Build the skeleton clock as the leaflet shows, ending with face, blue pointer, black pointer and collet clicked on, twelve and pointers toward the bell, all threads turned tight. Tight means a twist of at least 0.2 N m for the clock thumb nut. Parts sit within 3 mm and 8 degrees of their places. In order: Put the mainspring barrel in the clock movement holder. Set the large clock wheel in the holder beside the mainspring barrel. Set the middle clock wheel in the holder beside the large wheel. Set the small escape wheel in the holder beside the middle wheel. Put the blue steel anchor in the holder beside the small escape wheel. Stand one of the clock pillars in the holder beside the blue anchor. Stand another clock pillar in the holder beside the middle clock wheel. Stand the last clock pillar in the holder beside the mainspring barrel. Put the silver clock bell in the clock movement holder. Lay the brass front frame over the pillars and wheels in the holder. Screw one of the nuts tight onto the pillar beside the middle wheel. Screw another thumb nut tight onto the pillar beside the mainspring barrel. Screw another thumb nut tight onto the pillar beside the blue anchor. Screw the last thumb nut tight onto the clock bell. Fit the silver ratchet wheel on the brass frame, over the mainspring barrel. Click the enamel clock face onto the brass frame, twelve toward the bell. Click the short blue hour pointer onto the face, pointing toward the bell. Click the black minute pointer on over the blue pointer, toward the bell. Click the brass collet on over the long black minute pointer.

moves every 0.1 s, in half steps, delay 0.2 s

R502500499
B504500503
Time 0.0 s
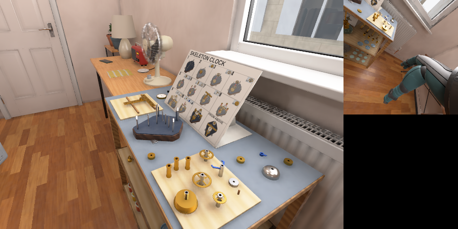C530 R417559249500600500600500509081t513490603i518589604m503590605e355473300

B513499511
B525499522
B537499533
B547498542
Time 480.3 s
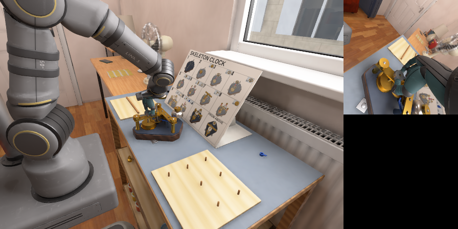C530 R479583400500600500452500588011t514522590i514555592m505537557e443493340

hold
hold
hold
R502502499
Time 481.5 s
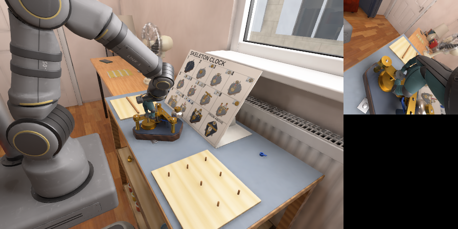C530 R479586400500600500452500588011t514522590i514555592m505537557e444493340

Rt500501500i500498499
Rt500501500i500499500
Rt500499500i500501500
Rt500498500i500502500
Rt500497500i500503500
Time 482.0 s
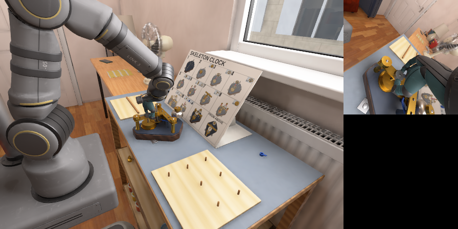C530 R479586400500600500452500588011t514522591i514556592m505537557e444493340

Rt500496500i500503500
Rt499494500i499506500m500500502
Rt499497500m500500504
Rm500500504
Rm500500503
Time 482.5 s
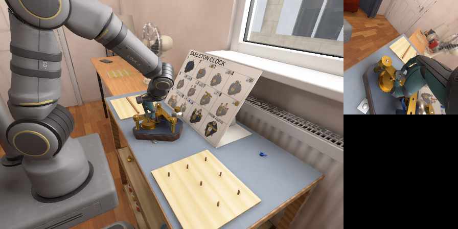C530 R479586400500600500452500588018t514517591i514560592m505537557e444493340

Rm500500502
hold
Rm500500501
R502498499
R502492499
R502478499
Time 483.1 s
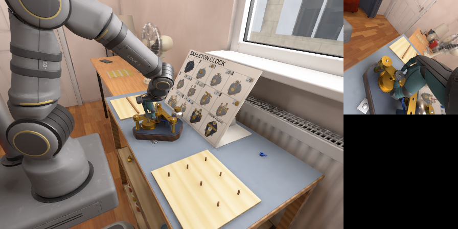C530 R479586400500600500452500588021t513516591i513563592m505537562e444493340

R502470499
R502466499
R500474500
R500484500
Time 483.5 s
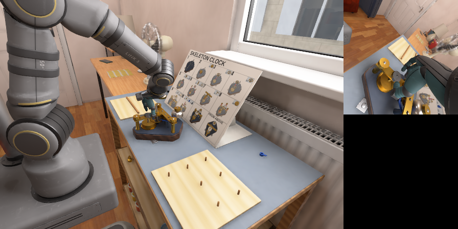C530 R479583400500600500452500588021t513516591i513563592m505537562e442493340

hold
hold
hold
hold
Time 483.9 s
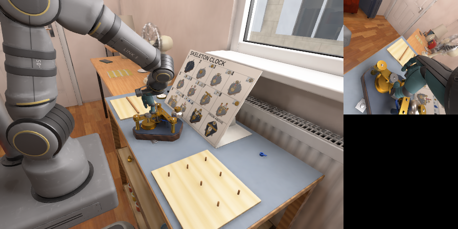C530 R479580400500600500452500588021t513516591i513563592m505537562e440492339

Rt501498503i500502504m500500504
Rt501492510i501511511m499503519
Rt502482513i503520512m499522536
Rt500477510i504521508m500544538
Rt500481503i505514502m501546524
Rt498490499i504506500m501535508
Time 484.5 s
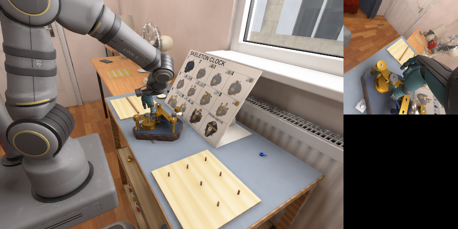C530 R479580400500600500452500588045t515504602i515579604m504545590e440492339

Rt499496499i503502500m501517500
hold
hold
R503482501t500508501i500497501m500497500
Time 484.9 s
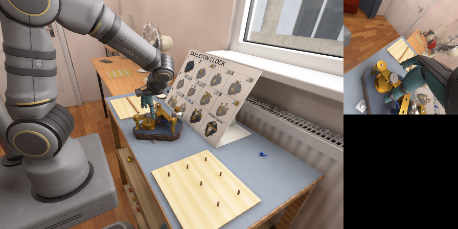C530 R479580400500600500452500588081t513490603i519589604m505588605e440492339

R502462503t500505501i500493501m500495500
R505442523500506500500t499505501i500493501m500495500
R507432550500512500500t499504500i500495500m500495500
R510436585500522500500t500503500m500499500
